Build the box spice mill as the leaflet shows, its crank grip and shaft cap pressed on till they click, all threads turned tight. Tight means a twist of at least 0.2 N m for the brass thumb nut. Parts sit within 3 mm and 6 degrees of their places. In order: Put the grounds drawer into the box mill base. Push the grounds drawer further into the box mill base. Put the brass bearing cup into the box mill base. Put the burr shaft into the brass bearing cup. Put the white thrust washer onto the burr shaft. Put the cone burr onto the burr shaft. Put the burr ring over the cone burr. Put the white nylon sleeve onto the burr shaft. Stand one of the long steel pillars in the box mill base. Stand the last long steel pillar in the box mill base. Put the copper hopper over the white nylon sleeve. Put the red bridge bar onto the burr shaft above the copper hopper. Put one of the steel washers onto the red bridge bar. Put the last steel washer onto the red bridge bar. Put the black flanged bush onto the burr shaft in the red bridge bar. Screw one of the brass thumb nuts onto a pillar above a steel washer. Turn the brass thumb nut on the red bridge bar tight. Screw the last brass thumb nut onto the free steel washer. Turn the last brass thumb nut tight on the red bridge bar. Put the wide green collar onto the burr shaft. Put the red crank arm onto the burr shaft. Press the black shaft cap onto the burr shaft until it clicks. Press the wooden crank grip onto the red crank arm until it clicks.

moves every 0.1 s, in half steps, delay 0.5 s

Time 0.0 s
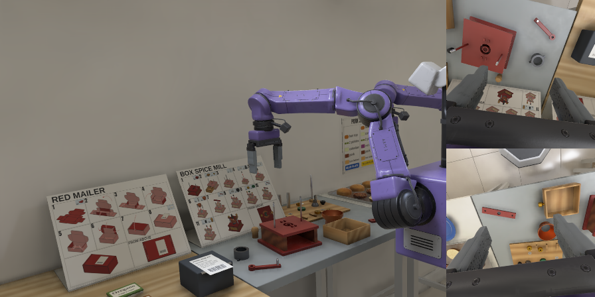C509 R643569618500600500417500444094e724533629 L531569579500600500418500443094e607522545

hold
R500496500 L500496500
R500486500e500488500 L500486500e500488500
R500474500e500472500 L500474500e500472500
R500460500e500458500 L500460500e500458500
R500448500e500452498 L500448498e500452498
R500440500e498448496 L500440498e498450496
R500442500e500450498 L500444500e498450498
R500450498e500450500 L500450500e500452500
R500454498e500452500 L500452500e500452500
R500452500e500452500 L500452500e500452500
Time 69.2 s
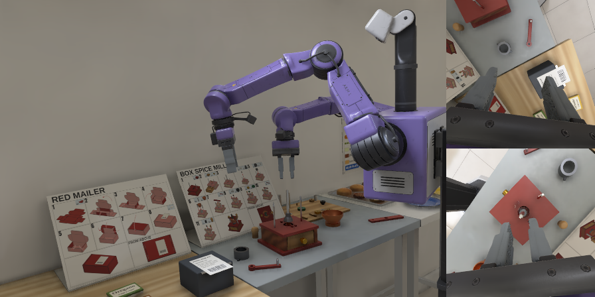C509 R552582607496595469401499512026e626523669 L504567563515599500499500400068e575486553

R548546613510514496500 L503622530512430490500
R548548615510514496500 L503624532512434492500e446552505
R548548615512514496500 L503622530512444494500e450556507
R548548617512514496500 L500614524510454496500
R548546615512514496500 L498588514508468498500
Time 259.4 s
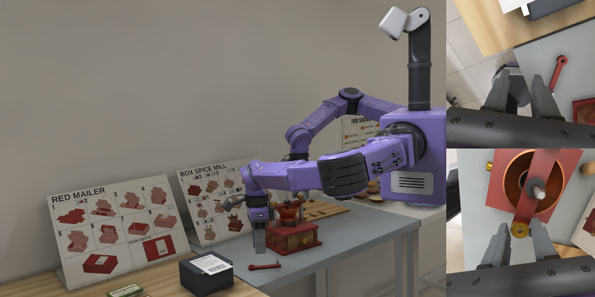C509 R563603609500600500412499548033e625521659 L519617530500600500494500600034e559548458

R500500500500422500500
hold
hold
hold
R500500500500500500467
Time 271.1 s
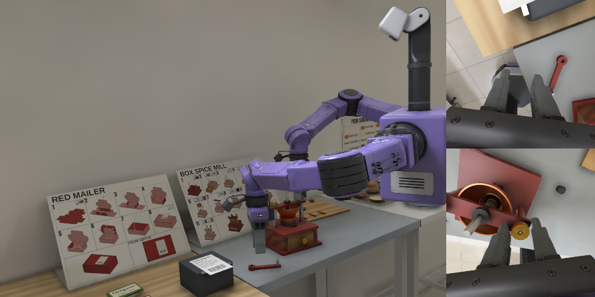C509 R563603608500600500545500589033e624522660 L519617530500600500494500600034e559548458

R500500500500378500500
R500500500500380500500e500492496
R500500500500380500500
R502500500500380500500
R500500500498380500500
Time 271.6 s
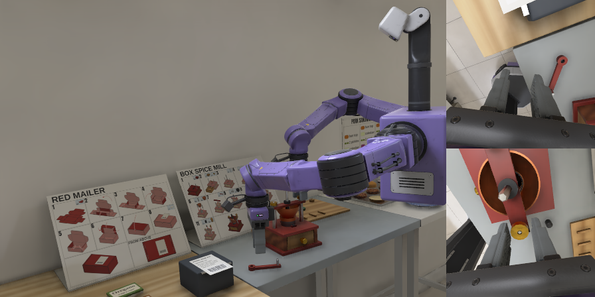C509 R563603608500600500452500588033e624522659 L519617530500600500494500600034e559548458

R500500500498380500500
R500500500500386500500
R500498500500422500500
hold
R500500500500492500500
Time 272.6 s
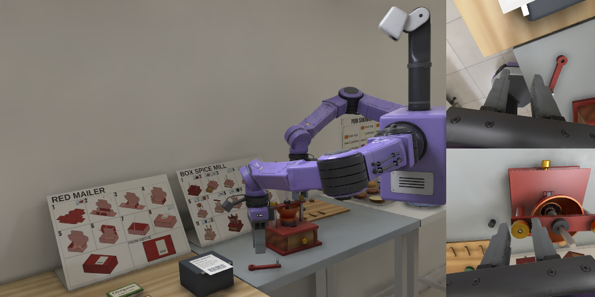C509 R563603608500600500420500440033e624521659 L519617530500600500494500600034e559548458

R500498500
hold
R500498500500508500500
R500498500500544500500
R500498500500584500500
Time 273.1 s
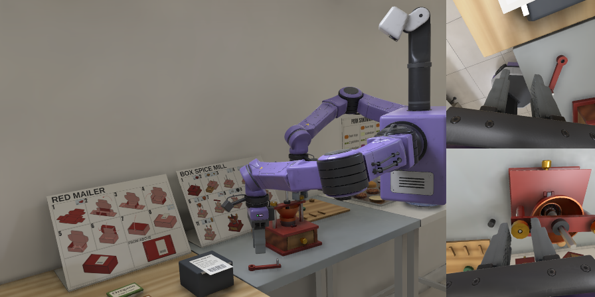C509 R563603608500600500420500440024e624521659 L519617530500600500494500600034e559548458

R500498500500612500500
R500498500500620500500
R500498500500622500500
R500498500500622500500e500494496
R498498500500622500500
R498498500500622500500
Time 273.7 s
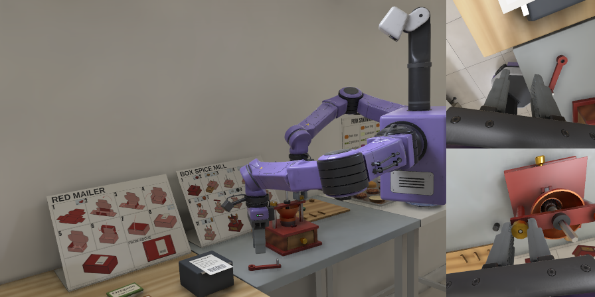C509 R563603608500600500408500462024e624521659 L519617530500600500494500600034e559548458

R498498500500622500500
R498498500500622500500
R498498500500622500500
R498498502500622500500
R498498502500622500500
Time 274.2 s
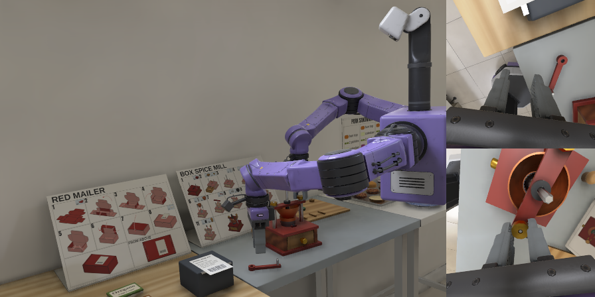C509 R563603608500600500416500555024e624521659 L519617530500600500494500600034e559548458

R498498502502622500500
R498498502502622500500
R498498502500622500500
R498498502500622500500
R498498502500622500500
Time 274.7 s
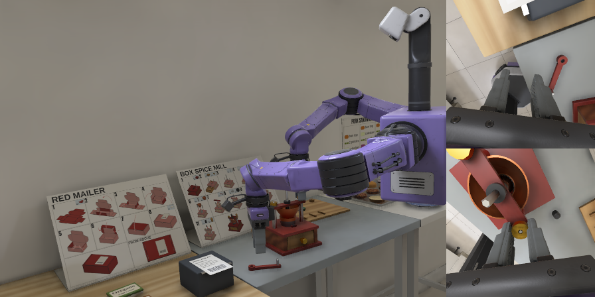C509 R563603608500600500499500600023e624521659 L519617530500600500494500600034e559548458

R498498504500622500500
R498498504500622500500
R498498504500622500500
R498498504500622500500
R500498504500622498500
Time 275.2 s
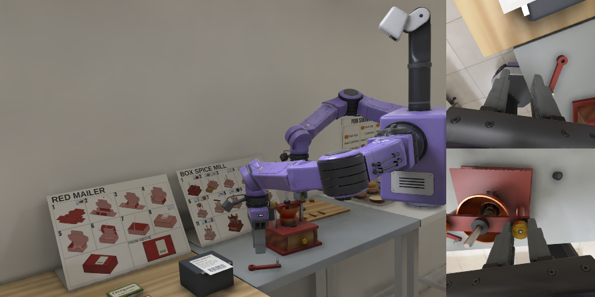C509 R563603608500600500583500556023e624523660 L519617530500600500494500600034e559548458

R500498504500616498500
R500498504500580498500
hold
hold
hold
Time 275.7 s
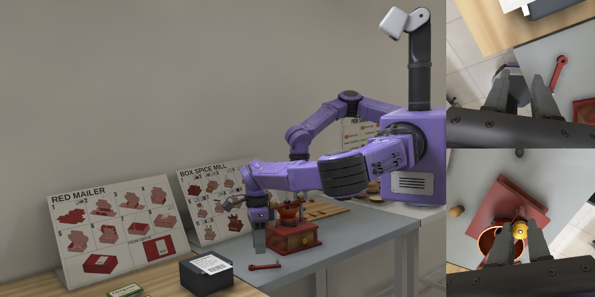C509 R563603608500600500593500463023e624524660 L519617530500600500494500600034e559548458

R500498502500458500510
R500498502500414500500e500488494
R502500502500386500500
R502500500500380500500
R500500500500380500500
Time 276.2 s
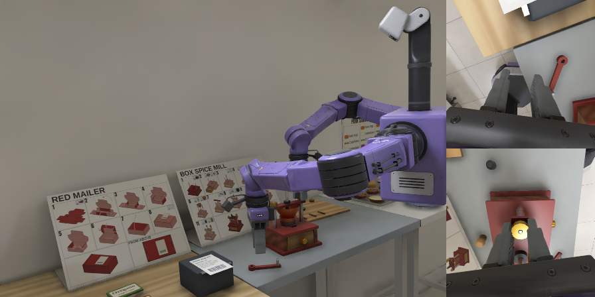C509 R563603608500600500560500420023e624525661 L519617530500600500494500600034e559548458

R500500500500380500500
R500500502500382500500
R502500500500382500500
R500500500500382500500
R500500500500380500500
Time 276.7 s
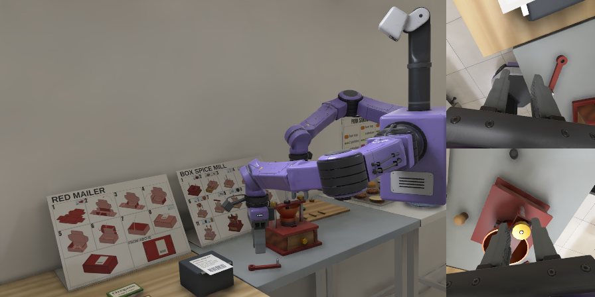C509 R563603608500600500595500469033e624523660 L519617530500600500494500600034e559548458

R500500500500380500500
R500500500500380500500
R500500500500382500500
R500500500498382500500
R500500500498382500500
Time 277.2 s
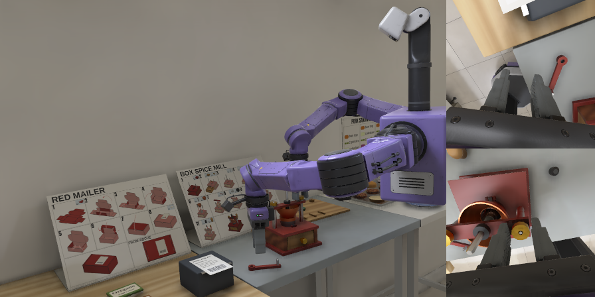C509 R563603608500600500580500560033e624522660 L519617530500600500494500600034e559548458

R500500500500382500500
R502500500500382500500
R502500500500380500500
R500500500500380500500
R500498500500380500500
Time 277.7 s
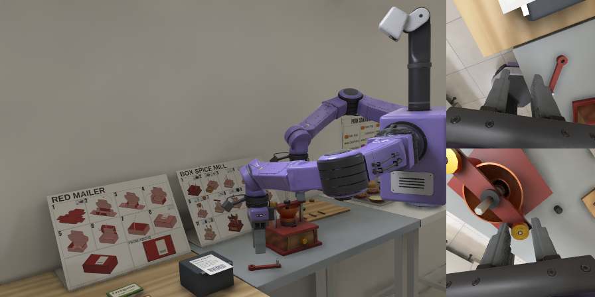C509 R563603608500600500496500600033e624522659 L519617530500600500494500600034e559548458

R500498500500382500500
R500500500498382500500
R500500500500382500500
R500500500500388500500
R500500500500422500500
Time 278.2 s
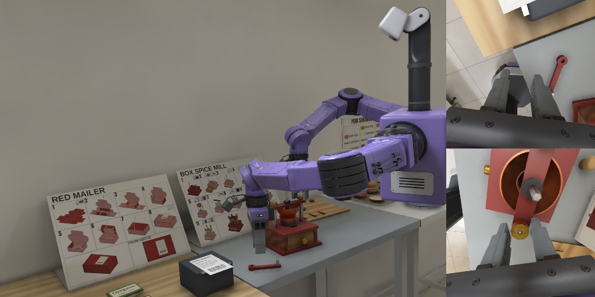C509 R563603608500600500416500554033e624521659 L519617530500600500494500600034e559548458

hold
hold
hold
R502498502500500500467
hold
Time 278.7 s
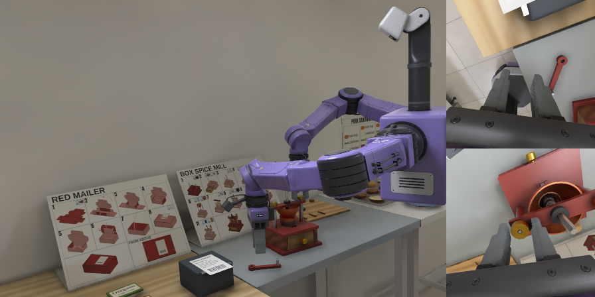C509 R563603608500600500407500463033e624521659 L519617530500600500494500600034e559548458

hold
R500500500
R500498500500508500500
R500498500500544500500
R500500500500582500500e500494496
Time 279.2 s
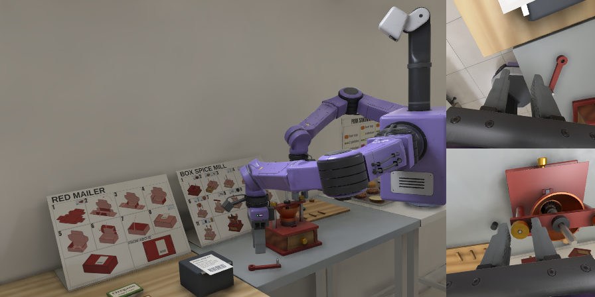C509 R563603608500600500414500449027e624521659 L519617530500600500494500600034e559548458

R500500500500608500500
R500500500500616500500
R500500500500618500500
R500500500500620500500
R498500500500620500500
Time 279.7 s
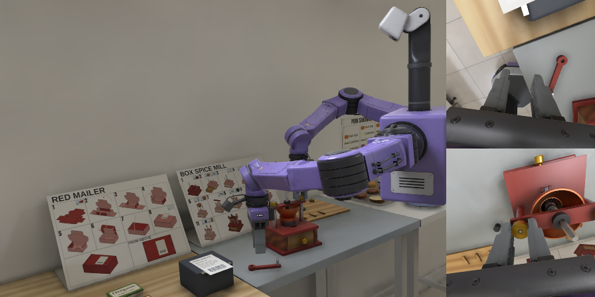C509 R563603608500600500407500463024e624521659 L519617530500600500494500600034e559548458

R498500500500618500500
R498500500500618500500
R498498500500618500500
R498498500500618500500
R498500502500618500500
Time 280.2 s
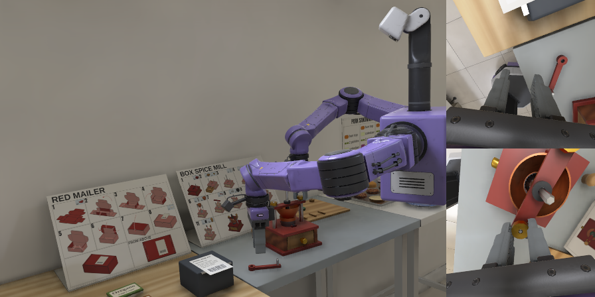C509 R563603608500600500415500553024e624521659 L519617530500600500494500600034e559548458

R498498502500618500500
R498498502500620500500
R498498502500620500500
R498498502502618500500
R498498502502618500500
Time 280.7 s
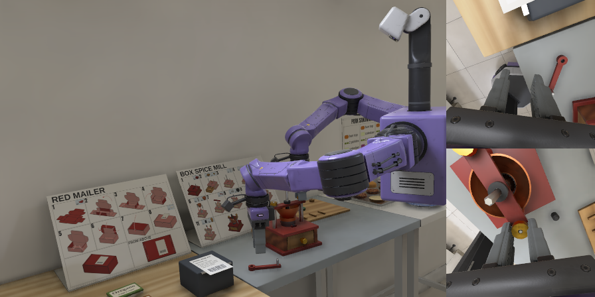C509 R563603608500600500494500600024e624522659 L519617530500600500494500600034e559548458

R498498504502618500500
R498498504500620500500e500498500
R498500504500620500500
R498500502500618500500
R498498502500618500500
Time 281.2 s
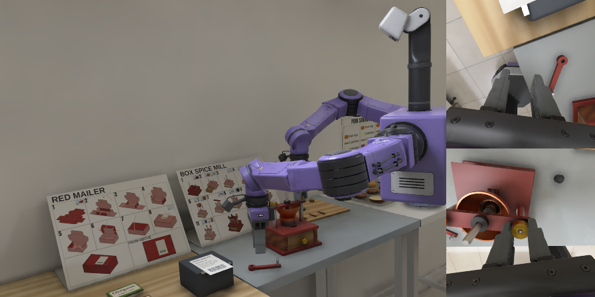C509 R563603608500600500578500563024e624523660 L519617530500600500494500600034e559548458

R500498502500618500500
R500498502500612500500
R500498502500576500500
R500498502500536500500
hold
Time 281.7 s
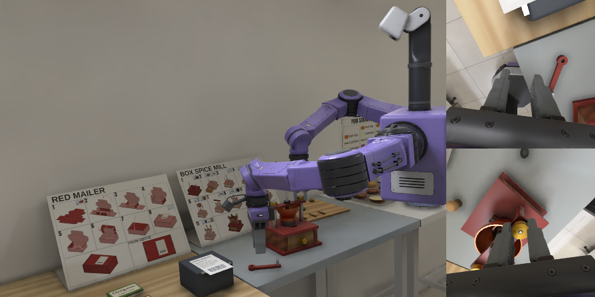C509 R563603608500600500596500473023e624523660 L519617530500600500494500600034e559548458

hold
hold
R500498502500454500510
R500498502500408500500
R500500502500376500500
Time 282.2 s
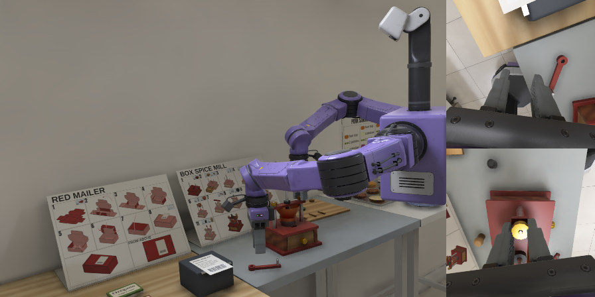C509 R563603608500600500562500422023e624524661 L519617530500600500494500600034e559548458

R500502500500372500500
R500500500500370500500
R502500500500370500500
R502500500500372500500
R502500500500372500500
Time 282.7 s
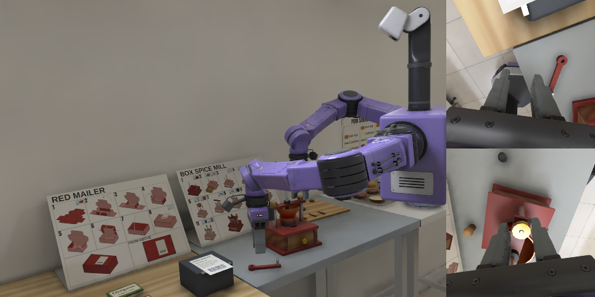C509 R563603608500600500585500448033e624524660 L519617530500600500494500600034e559548458

R500500500500372500500
R500498500500370500500
R500500500500372500500
R500500500498372500500
R500500500498372500500
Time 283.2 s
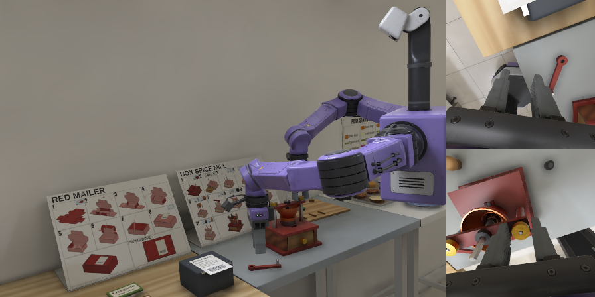C509 R563603608500600500588500547033e624523660 L519617530500600500494500600034e559548458

R500500500498370500500
R500500500500370502500
R500500500500372500500
R500500500500372500500
R500500500500372500500
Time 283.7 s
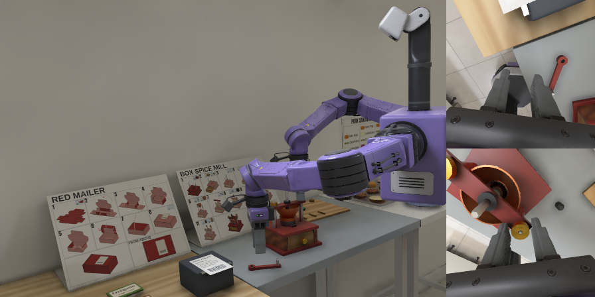C509 R563603608501600500504500600033e624522659 L519617530500600500494500600034e559548458

R500500500498372500500
R502498502500372500500
R502498502500372500500
R500500500500378500500
R500500500500416500500
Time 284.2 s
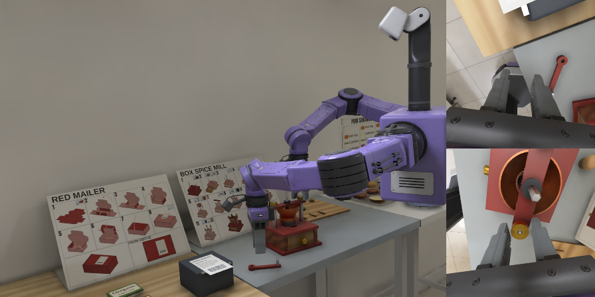C509 R563603608500600500416500554033e624521659 L519617530500600500494500600034e559548458

hold
hold
hold
R500500500500500500467
hold
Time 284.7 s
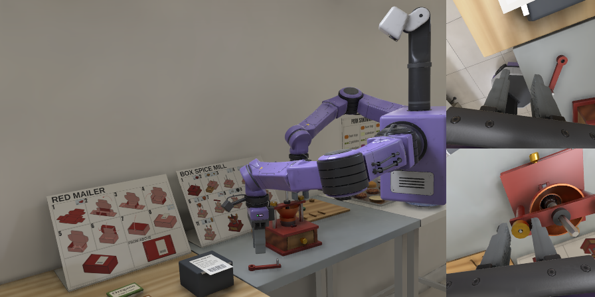C509 R563603608500600500409500458033e624521659 L519617530500600500494500600034e559548458

hold
hold
R500500500500508498500
R500500500500542498500e500494496
R500500500500582500500
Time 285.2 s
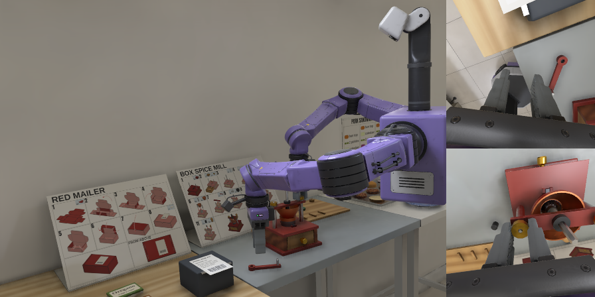C509 R563603608500600500413500450024e624521659 L519617530500600500494500600034e559548458

R500500500500610500500
R500500500500618500500
R500500498500618500500
R498500498500618500500
R498500498500618500500
R498500500500618500500
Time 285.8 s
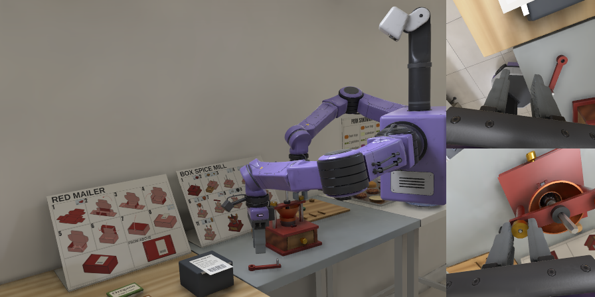C509 R563603609500600500402500481024e624520658 L519617530500600500494500600034e559548458

R498500500500618500500
R496500500500618500500
R496500500500618500500
R496500500500618500500
R496500502500620500500
